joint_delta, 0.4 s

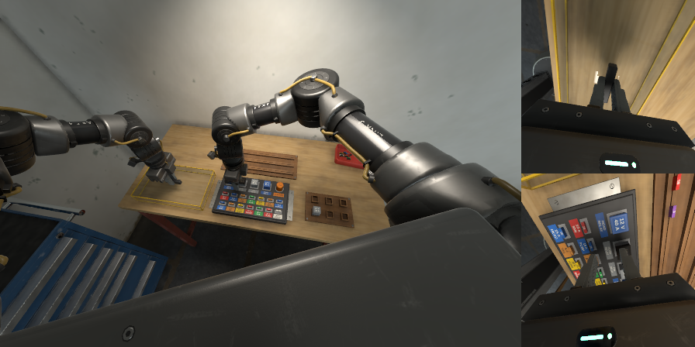R joints 85 0 -109 83 -71 -3 -73, 495 -15 55, 0 0 -100, 92 -39 0, 40. L joints 91 22 -126 78 -55 8 35, 583 250 35, 0 0 -100, 92 -39 0, 13. Torso joints 882. Base. Head -14 56. Camera 119 -16 656, 54 -14 -83, -24 -97 0

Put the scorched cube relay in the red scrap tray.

R482513478445528505437500 L501501500502499500501487 B500500500
